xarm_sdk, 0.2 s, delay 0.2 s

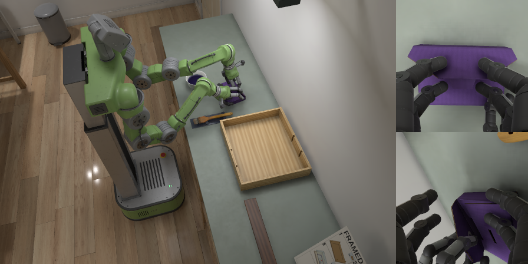R 622 -29 61, 74 9 -67, -66 31 -69, 60, tips 18 -38 147, 18 38 147, -18 38 146, -18 -38 147. L 638 66 72, 19 3 -98, 17 -99 0, 38, tips 18 28 147, 18 -27 147, -18 -27 146, -18 27 146. Base. Camera 197 -1199 1429, 10 59 -80, 97 -25 -7
right.set_servo_cartesian([621.7, -28.6, 61.0, -134.3, 16.8, -98.9])
right.set_gripper_position(405)
right.move_thumb(18.4, -38.1, 146.6)
right.move_index(18.4, 37.9, 146.6)
right.move_middle(-18.4, 38.1, 146.4)
right.move_ring(-18.4, -38.0, 146.5)
left.set_servo_cartesian([638.0, 66.2, 72.2, 179.9, -11.2, 9.5])
left.set_gripper_position(258)
left.move_thumb(18.0, 27.5, 146.5)
left.move_index(18.4, -26.8, 146.8)
left.move_middle(-18.4, -26.8, 146.1)
left.move_ring(-18.4, 27.0, 146.2)
base.move(0.0, 0.0, 0.0)

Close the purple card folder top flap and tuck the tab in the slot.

right.set_servo_cartesian([622.0, -28.5, 56.0, -134.4, 16.3, -99.0])
right.set_gripper_position(421)
right.move_thumb(18.4, -37.9, 146.6)
right.move_index(18.4, 39.8, 146.6)
right.move_middle(-18.4, 45.4, 147.7)
right.move_ring(-18.4, -38.3, 146.6)
left.set_servo_cartesian([623.3, 64.1, 53.9, 180.1, -6.2, 9.5])
left.set_gripper_position(252)
left.move_thumb(18.0, 26.5, 146.5)
left.move_middle(-18.4, -27.1, 146.2)
left.move_ring(-18.4, 27.0, 146.6)
base.move(0.0, -0.1, 0.0)
